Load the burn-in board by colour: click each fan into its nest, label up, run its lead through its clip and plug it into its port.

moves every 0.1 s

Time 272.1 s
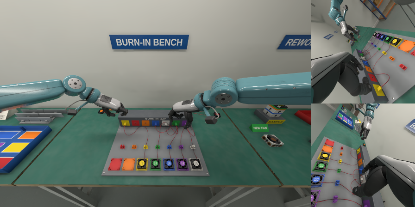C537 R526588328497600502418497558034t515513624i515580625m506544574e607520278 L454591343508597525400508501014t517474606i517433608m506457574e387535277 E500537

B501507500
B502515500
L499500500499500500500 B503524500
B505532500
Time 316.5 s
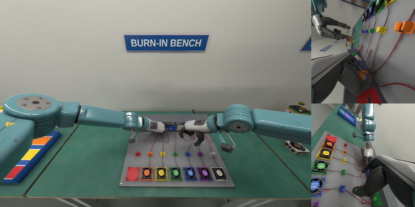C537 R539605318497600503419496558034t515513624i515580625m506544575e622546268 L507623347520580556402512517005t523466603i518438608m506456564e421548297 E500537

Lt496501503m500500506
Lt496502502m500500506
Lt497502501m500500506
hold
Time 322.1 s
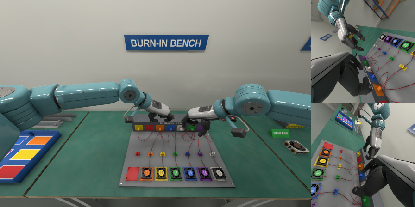C537 R539588318497600503419496558034t515513624i515580625m506544575e623539267 L507591333507597524400508500015t517474607i518432608m506457574e414540295 E500537

R500500500
hold
L500501501
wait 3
Lt500500501i499499502
Lt501506509i498492511
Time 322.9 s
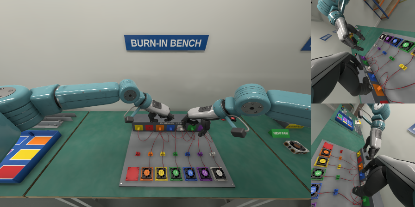C537 R539588318497600503419496558034t515513624i515580625m506544575e623539267 L507591333507597524400508500015t517474607i517432608m506457574e415541295 E500537

Lt501519517i497478517
Lt501531515i499470513
Lt498530507i500477505
Lt497518500i501486498
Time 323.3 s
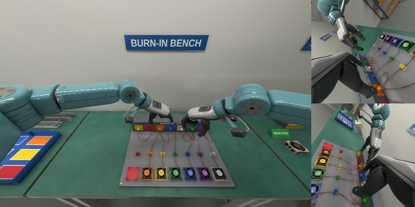C537 R539588318497600503419496558034t515513624i515580625m506544575e623539267 L507591333507597524400508500061t518504625i515400625m506457574e415540295 E500537

Lt497508498
hold
hold
hold
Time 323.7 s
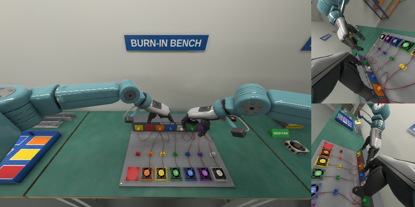C537 R539588318497600503419496558034t515513624i515580625m506544575e623539267 L507591333507597524400508500069t515512623i515399625m506457574e415540295 E500537

hold
Rt500499500i500502501
Rt500493501i499509501
Rt500484501i500517501
Rt500479499i500520498
Rt500482497i500515497
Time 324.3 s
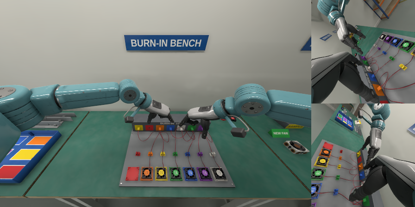C537 R539588318497600503419496558063t515494625i515600626m506544575e623539267 L507591333507597524400508500069t515512623i515399625m506457574e415540295 E500537

Ri500507498
Rt500496499
hold
hold
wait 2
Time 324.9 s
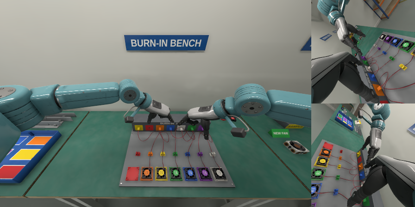C537 R539588318497600503419496558072t515488623i515605624m506544575e623539267 L507591333507597524400508500069t515512623i515399625m506457574e415540295 E500537

B500498500
B500492500
B501484500
B502475500
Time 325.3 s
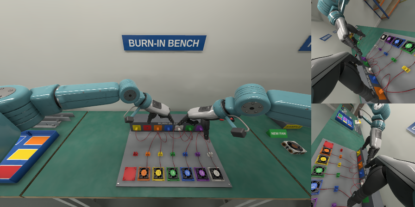C537 R539588318497600503419496558072t515488623i515605624m506544575e622539267 L507591333508597524400508500069t515512623i515399625m506457574e414541295 E500537

B502467500
B503460500
B503454500
B503449500
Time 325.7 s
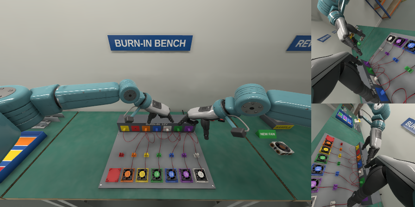C537 R539588318497600503419496558072t515488623i515605624m506544575e620539266 L507591333508597524400508500069t515512623i515399625m506457574e412540295 E500537

B504444500
B504439500
B504435500
B505433500
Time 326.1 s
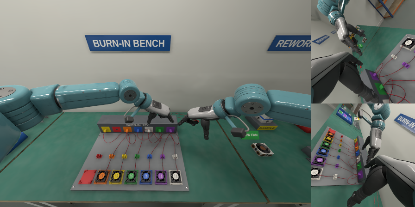C537 R539588318497600503419496558072t515488623i515605624m506544575e619539266 L507591333507597524400508500069t515512623i515399625m506457574e411541295 E500537

B505432500
B505431500
B504431500
B504432500
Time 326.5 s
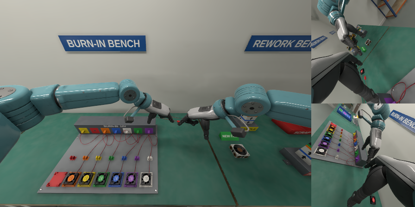C537 R539588318497600503419496558072t515488623i515605624m506544575e619539266 L507591333507597524400508500069t515512623i515399625m506457574e411540295 E500537

B504435500
B504438500
B504442500
B504446500
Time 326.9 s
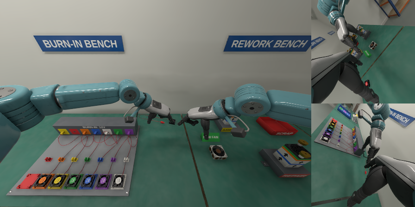C537 R539588318497600503419496558072t515488623i515605624m506544575e619539266 L507591333507597524400507500069t515512623i515399625m506457574e411540295 E500537

B503452500
B503458500
B503465500
B502473500
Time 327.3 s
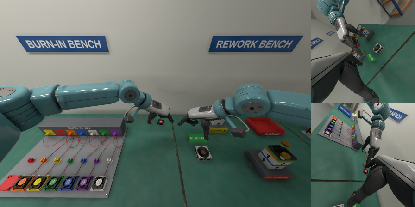C537 R539588318497600503419496558072t515488623i515605624m506544575e621539267 L507591333507597524400507500069t515512623i515399625m506457574e413540295 E500537

B501480500
B500488500
hold
hold
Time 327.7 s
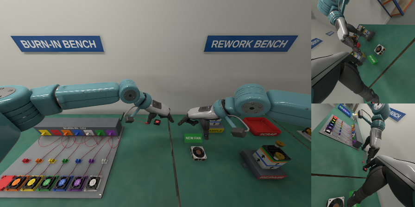C537 R539588318497600503419496558072t515488623i515605624m506544575e623539267 L507591333507597524400507500069t515512623i515399625m506457574e414540295 E500537

B500500500
hold
hold
R501499501498499501500t500501500i500499500 L500500504500498500500t500496501i500501500
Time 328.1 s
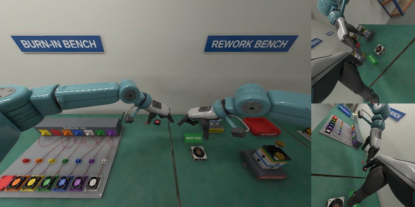C537 R539588318497600502418496558072t515488623i515605624m506544575e623539267 L507591334507597524400508500069t515512623i515399625m506457574e414540295 E500537

R503498502495499503500t500506501i500494501 L499501509499494500500t500488501i500506500
R506496504491498505500t500511501i500489501 L499502516498490500500t500483501i500510500
R509495506489497507500t500513500i500486498 L498503522497486500500t500486500i500508499
R509494507487497508500t500512496i500486492 L497503525497484500500t500487500i500509499
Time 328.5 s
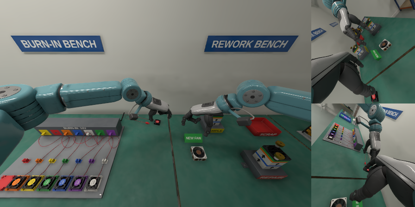C537 R541586319489599489417497555051t515501624i515590624m506544575e623540267 L506592341503598522402507483046t515494624i515410625m506457574e417540296 E500537

R509493508486497508500t500512489i501486484 L497503526497483500500t500494500i500510500
R509493508485496509500t501512484i501489486 L497503527497483500500t500494500i500506500
R509494507485496509500t501510487i501490492 L497503527497483499500t500499500i500501500e512497503
R509494507485496508500t501511492i501490497 L497504527497483499500t500495500i500504500m500500499e514496503
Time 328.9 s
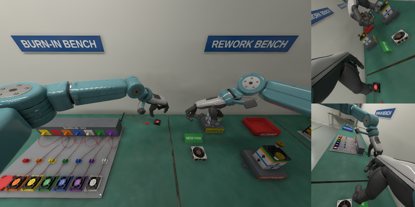C537 R545583321478592467414498551028t516516608i516574608m506544575e621543269 L505594352499599517409506459037t515488624i515417625m506457574e422540298 E500537

R509494507485497507500t501510497i501494499 L498503526497483499500t500499500i500502500m500500501
R509494507485497507500t500505499i501495500 L497504526497483499500t500498500i500503500m500500501
R509495507485497508500 L497505525497483499500t500500501i499500500
R509494507485497508500 L498510521498483498500
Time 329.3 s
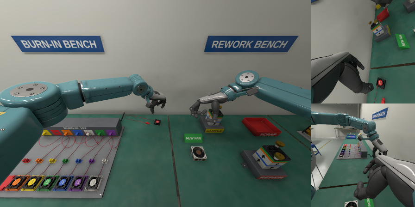C537 R549580324470579446412499548018t517523607i517568608m506544575e616545275 L504596363497599511423505437033t515487625i515420625m506457575e429540299 E500537

R509495506485496507500 L499515515498483498500
R508495506486496506500t501501500 L499521510498483498500
R507496506487497505500t501502500 L499525507498483498500t500500499
R506497505489498504500t501503500 L499526505498483498500e510508501
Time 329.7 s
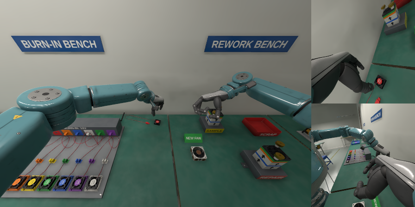C537 R552577326466563431410500543016t517525607i517567608m506544575e609548281 L504606367498600507441505419033t515486625i515420625m506457575e434543300 E500537

R504498503493499503500t499501499i500498499m500500499 L500526504498483498500e512508501
R502499501t500501500i500500499m500499500 L499525504498484497500
R501500500499500500500 L499524504498485497500
Ri500501500 L499518504499488498500
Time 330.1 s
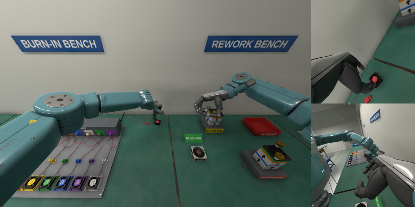C537 R553577326465560427410500543014t517526607i517567607m506543574e607549283 L503616368501600504461504408034t515487624i515420625m506457575e438548300 E500537

L500512502500492499500
R500500500m500501500 L500506501500496500500
hold
hold
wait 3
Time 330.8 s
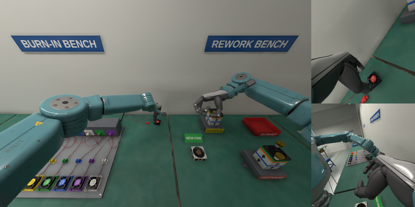C537 R553577326465560427410500543015t517526607i518567607m506544574e607549283 L503618369501600504466504406034t515487624i515420625m506457575e440550300 E500537

L500499500
hold
hold
hold
L500504500500499500500
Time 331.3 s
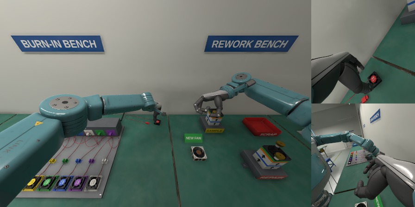C537 R553577326465560427410500543015t517526607i518567607m506544574e607549283 L503618369501600504466504406034t515487624i515420625m506457575e440550300 E500537

L500509499500498500500
L501515499500497499500
L501519499499497499500
L501519500499497500500
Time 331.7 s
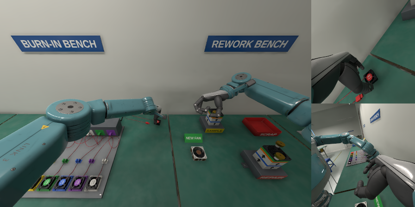C537 R553577326465560427410500543015t517526607i518567607m506544574e607549283 L504624369501600503470503405034t515487624i515420625m506457575e442553299 E500537

L500515500
L500511500
L500507500
hold
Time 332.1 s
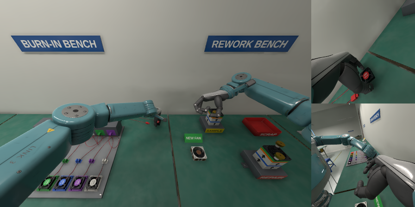C537 R553577326465560428410500543015t517526607i518567607m506544574e607549283 L504628369501600503471503404034t515487624i515420625m506457575e444557299 E500537

L500502500
Li501500500
Lt501495500i501505500
hold
Li500505500
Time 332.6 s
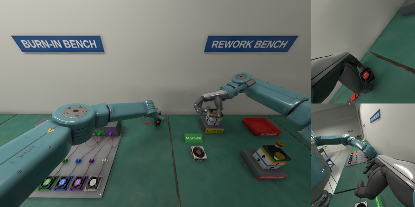C537 R553577326465560428410500543015t517526607i518567607m506544574e607549284 L504628369501600503471503404031t514486624i515424625m506457575e444557299 E500537

Li500505500
Lt501495500i500505500
Lt501500500i500505500
Li500505500
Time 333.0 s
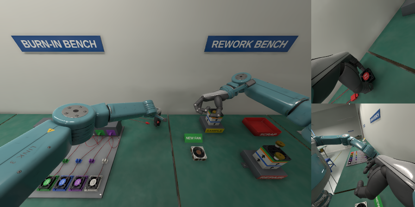C537 R553577326465560428410500543015t517526607i518567607m506544574e607549284 L504628369501600503471503404028t514486624i516429625m506457575e444557299 E500537

Li500505500
Li500505500
Li500505500
Lt501498501i500501500
Lt501493500i500504499m500500499
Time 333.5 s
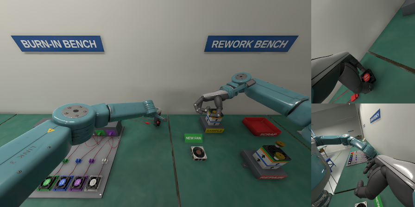C537 R553577326465560428410500543015t517526607i518567607m506544574e607549283 L504628369501600503471503404027t515487624i515434626m506457575e444557299 E500537

Lt501489499i501508497m500500497
Lt501487499i501510497
L500501500m500500497
L500500500i501509498m500500497
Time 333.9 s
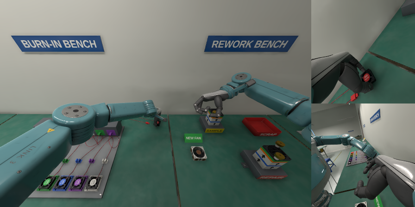C537 R553577326465560428410500543015t517526607i518567607m506544574e607549283 L504628368501600503471503404025t514485624i515435625m506456572e444557299 E500537

L499495501m500500497e498493501
L499488501m500500497
L500479500501501500500
R500500500499500500500 L500471500501503500500i501511497m500500497
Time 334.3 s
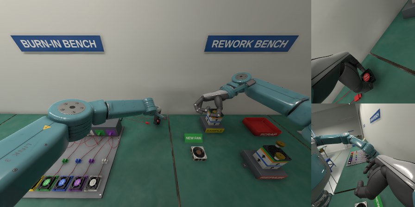C537 R553576326465560427410500543015t517526607i518567607m506544574e607549283 L504623368501600503470504405024t514484625i515434625m507456568e442553299 E500537

L500465500501507501500
L500459500500511502500m500500497
L501455500501514502500e490475500
L500454500501516502500m500499498e490475499
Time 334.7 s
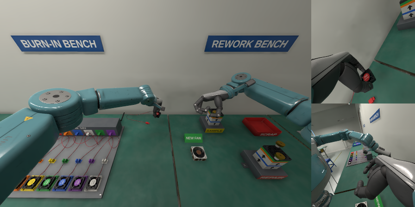C537 R553577326465559427410500543015t517526607i518567607m506544574e606549284 L504607369499600505457504410024t515484625i515434625m507456565e437544300 E500537

L500454499501517502500e491478499
L500454500502517502500
L500453500502518502500
L500453500502518502500
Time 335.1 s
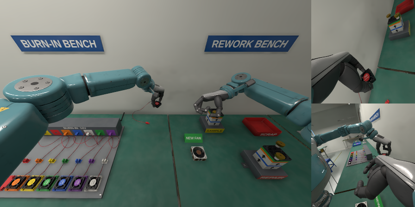C537 R553577326465559427410500543015t517526607i518567607m506544574e606549283 L504586368498600508435505424025t515484625i515434625m507455564e434535299 E500537

L500454499502517502500
R500500500499499500500 L500455498503517502500
L499456495503518502500
L498456491503518502500e500483496
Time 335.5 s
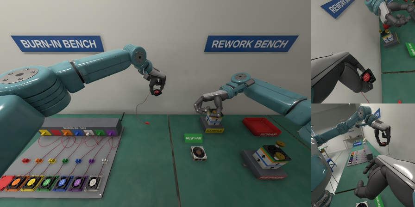C537 R553577326466558426409501542015t517526607i518567607m506544574e606549284 L503567367498599513418505443025t515484625i515434625m507455564e434530298 E500537

L497457486503517502500e498480496
L496458482503517501500e495481496
L496460479502517501500
R499500500500500501500 L496460478502517501500
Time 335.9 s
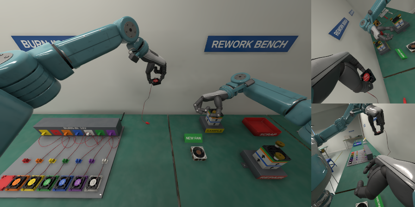C537 R553577326466558426409501542015t517526607i518567607m506544574e606549284 L502549361500599517406506466025t515484625i515434625m507455564e432522297 E500537

R500501500 L496460477503517501500
L495459478503517500500
L495459478503518500500
L496460478502518500500t500488498m500500499
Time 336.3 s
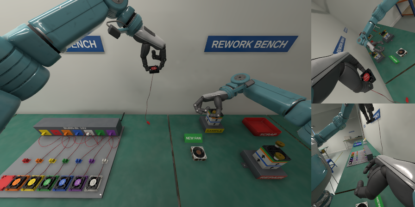C537 R553577326466558426409500542015t517526607i518567607m506544574e606550284 L500531351504598522401506492025t515484625i515434625m507455564e432516294 E500537

R497501500499500500500 L496460477502517500500
R492503500 L496460477503517500500
R484507500e496509502 L495461477503517500500e511478490
R477511500 L495463476503517499500e511478489
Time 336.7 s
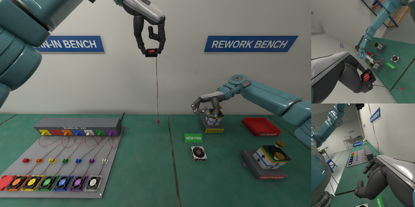C537 R549578326466557426409500542015t517526607i518567607m506544574e605551285 L498514341511597524402506518024t514484624i515434625m507455563e436508291 E500537

R471514500 L494467472502517499500
R466515500 L493473468502517499500
R463517500 L492479463503517499500
R463517500 L492484459503517499500
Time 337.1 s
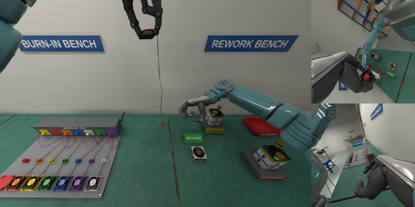C537 R535584326466557425409500542015t517526607i518567607m506544574e599555287 L496502328519595524410507542024t514484624i515434625m507455563e435503288 E500537

R466516500 L492488460502516499500
R470514500 L493491465501514499500e485500498
R477511500 L494493473500511499500e489500498
R484508500 L496495481500508499500e493500499
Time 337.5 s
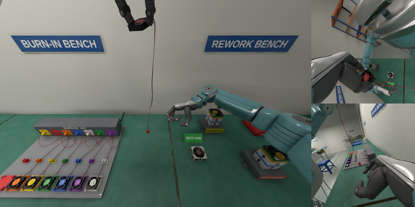C537 R522591326466557425409500542015t517526607i518567607m506544574e593559290 L493497313525594523421506560024t514484624i515434625m507455563e428503287 E500537

R491505501 L498498489
hold
hold
hold
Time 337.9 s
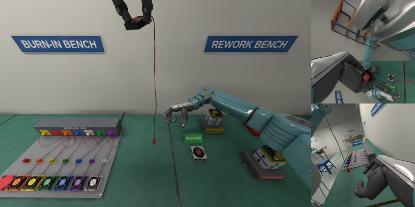C537 R520592326466557426409500542015t517526607i518567607m506544574e591560291 L493497310526594522423507563024t514484624i515434625m507455563e427503287 E500537

L500500500500501500500
hold
hold
hold
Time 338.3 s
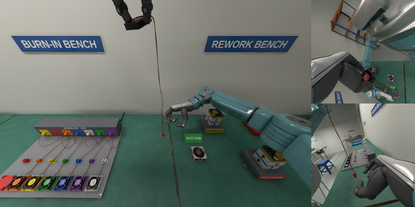C537 R520592326466557426409500542015t517526607i518567607m506544574e591560291 L493497310526594522423507564024t514484624i515434625m507455563e427503287 E500537

hold
hold
hold
hold
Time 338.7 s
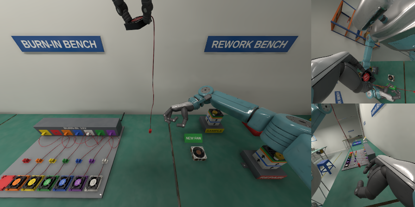C537 R520592326466557426409500542015t517526607i518567607m506544574e592560291 L493497310526594522423507564024t514484624i515434625m507455563e427503287 E500537

hold
hold
hold
hold
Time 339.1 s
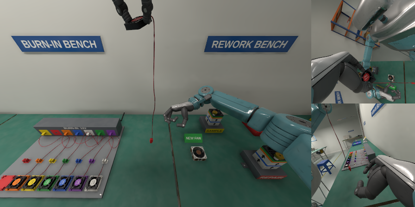C537 R520592326466557426409500542015t517526607i518567607m506544574e592560291 L493497310526594522423507564024t514484624i515434625m507455563e427503287 E500537

hold
hold
hold
hold
